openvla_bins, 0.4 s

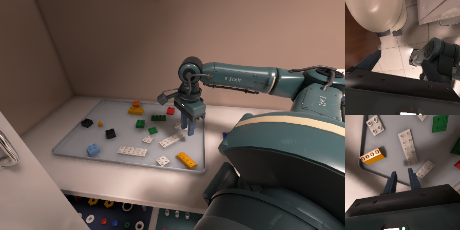R 52 48 557, 1 81 58, -49 -50 71, 31. L -262 692 205, -8 86 50, 53 -38 76, 110. Base. Head -50 36. Camera 1209, 0 -81 -58

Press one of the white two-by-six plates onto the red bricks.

91 131 134 127 111 115 71 128 128 128 128 128 128 255 128 128 128 128 128
